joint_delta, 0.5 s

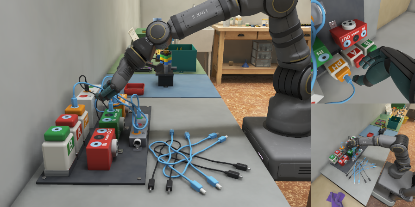R joints -35 22 -29 94 -144 -21 59, 624 84 177, 72 -44 -53, 24 88 -41, 29, tips 13 19 104, 18 60 105, 4 60 105. Torso joints 519. Base. Camera 476 863 415, 0 -94 -33, -100 0 0

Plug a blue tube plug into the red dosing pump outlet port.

R561434509518400108290499t500500500i500500500m500500500
